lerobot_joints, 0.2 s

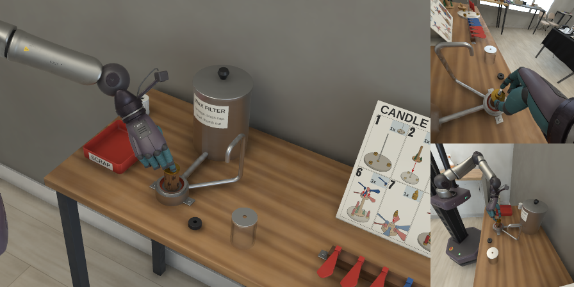R joints -67 67 -77 106 34 41 93, 548 -6 110, 40 -4 -92, -11 -99 0, 19, tips 15 23 124, 15 70 125, 6 44 74, -10 40 66, -22 39 60. Torso joints 671. Base. Camera 97 -1059 1133, 37 67 -64, 89 -45 3
{"j1.pos": -67.4, "j2.pos": 67.1, "j3.pos": -77.0, "j4.pos": 106.3, "j5.pos": 33.9, "j6.pos": 40.9, "j7.pos": 92.8, "grip.pos": 20, "thumb_x.pos": 14.8, "thumb_y.pos": 23.2, "thumb_z.pos": 124.1, "index_x.pos": 15.0, "index_y.pos": 70.3, "index_z.pos": 125.2, "middle_x.pos": 6.3, "middle_y.pos": 43.6, "middle_z.pos": 74.0, "ring_x.pos": -10.1, "ring_y.pos": 40.3, "ring_z.pos": 65.9, "little_x.pos": -21.6, "little_y.pos": 39.1, "little_z.pos": 59.6, "t1.pos": 671.2, "forward.pos": 0.0, "left.pos": 0.0, "turn_left.pos": 0.0}

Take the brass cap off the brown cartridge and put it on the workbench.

{"j1.pos": -66.8, "j2.pos": 67.5, "j3.pos": -76.3, "j4.pos": 105.9, "j5.pos": 34.2, "j6.pos": 40.5, "j7.pos": 93.0, "grip.pos": 19, "thumb_x.pos": 14.4, "thumb_y.pos": 22.9, "thumb_z.pos": 124.0, "index_x.pos": 14.6, "index_y.pos": 70.4, "index_z.pos": 125.2, "middle_x.pos": 6.2, "middle_y.pos": 43.7, "middle_z.pos": 74.1, "ring_x.pos": -10.0, "ring_y.pos": 40.3, "ring_z.pos": 65.9, "little_x.pos": -21.4, "little_y.pos": 39.1, "little_z.pos": 59.6, "t1.pos": 671.2, "forward.pos": 0.0, "left.pos": 0.0, "turn_left.pos": 0.0}
